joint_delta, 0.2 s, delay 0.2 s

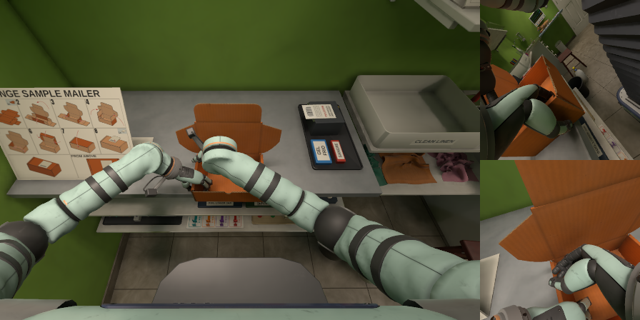R joints 36 0 -48 86 33 -89 147, 449 132 990, 12 75 -65, 72 -52 -47, 6, tips 12 30 104, 17 49 105, 4 49 105. L joints 25 40 -42 94 96 -70 -34, 386 135 906, 0 -3 -100, -8 100 -3, 22, tips 13 -25 103, 17 -59 105, 3 -61 104. Torso joints 405. Base. Head 0 54. Camera 70 2 1526, 57 0 -82, 0 -100 0

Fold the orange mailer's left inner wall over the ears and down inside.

R511488486473487517521500t500500500i500500500 L500499500499500500500478t502475490i500519494m500509498 B500500500
